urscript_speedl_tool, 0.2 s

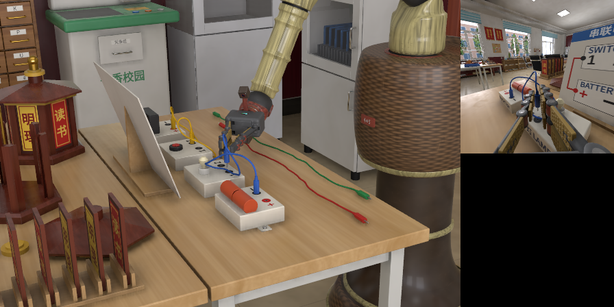R -21 530 1481, -29 8 -95, -96 -1 29, 12. Camera 1407, -1 35 94, 100 3 0

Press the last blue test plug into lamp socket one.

speedl(in_tool([-0.047, -0.004, 0.038, 0.00, 0.00, 0.00]), a=5)
rq_move(255)
